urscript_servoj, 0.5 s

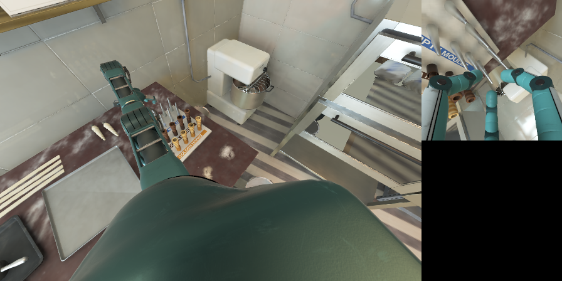R joints -5 68 35 3 -106 52, 721 -3 990, 40 -43 -81, 57 -58 58, 33, tips 0 -25 153, 21 12 153, -21 12 152. Torso joints 656. Base. Camera 89 -32 1534, 44 -24 -86, -48 -88 0
servoj([-0.0912, 1.1863, 0.6082, 0.0547, -1.8516, 0.9106])
rq_move(199)
set_thumb([0.000, -0.025, 0.153])
set_index([0.021, 0.012, 0.153])
set_middle([-0.021, 0.012, 0.152])
set_torso([0.656])
set_base([0.000, 0.000, 0.0000])

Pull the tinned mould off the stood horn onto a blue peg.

halt
